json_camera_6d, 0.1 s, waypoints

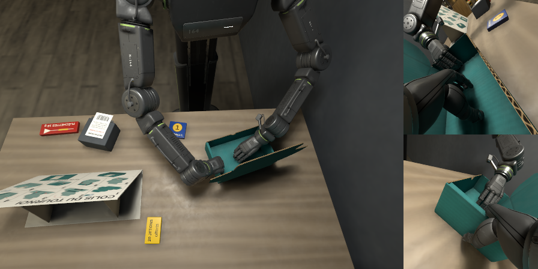R 49 130 836, -3 30 95, 90 -41 15, 6, tips 12 30 104, 17 48 104, 4 48 103, -10 47 101, -24 49 92. L 182 73 874, -4 43 90, 88 -42 24, 56, tips 12 -7 105, 18 -72 106, 3 -80 105, -11 -80 103, -23 -81 89. Base. Camera 829, 4 -43 -90
{"right": {"position": [0.049, 0.130, 0.836], "rotation": [-0.433, -0.864, 0.257, 0.901, -0.406, 0.152], "gripper": 0.006, "thumb": [0.012, 0.030, 0.104], "index": [0.017, 0.048, 0.104], "middle": [0.004, 0.048, 0.103], "ring": [-0.010, 0.047, 0.101], "little": [-0.024, 0.049, 0.092]}, "left": {"position": [0.182, 0.073, 0.874], "rotation": [-0.481, -0.801, 0.358, 0.876, -0.417, 0.243], "gripper": 0.056, "thumb": [0.012, -0.007, 0.105], "index": [0.018, -0.072, 0.106], "middle": [0.003, -0.080, 0.105], "ring": [-0.011, -0.080, 0.103], "little": [-0.023, -0.081, 0.089]}, "base": [0.000, 0.000, 0.000]}

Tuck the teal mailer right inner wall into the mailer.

{"right": {"position": [0.050, 0.136, 0.849], "rotation": [-0.425, -0.870, 0.251, 0.905, -0.406, 0.126], "gripper": 0.001, "thumb": [0.016, 0.046, 0.098], "index": [0.018, 0.045, 0.103], "middle": [0.003, 0.049, 0.104], "ring": [-0.010, 0.048, 0.101], "little": [-0.023, 0.049, 0.092]}, "left": {"position": [0.183, 0.056, 0.837], "rotation": [-0.475, -0.804, 0.358, 0.879, -0.416, 0.233], "gripper": 0.077, "thumb": [0.012, 0.006, 0.104], "index": [0.018, -0.084, 0.105], "middle": [0.003, -0.084, 0.105], "ring": [-0.011, -0.085, 0.103], "little": [-0.023, -0.084, 0.087]}, "base": [0.001, 0.000, 0.001]}
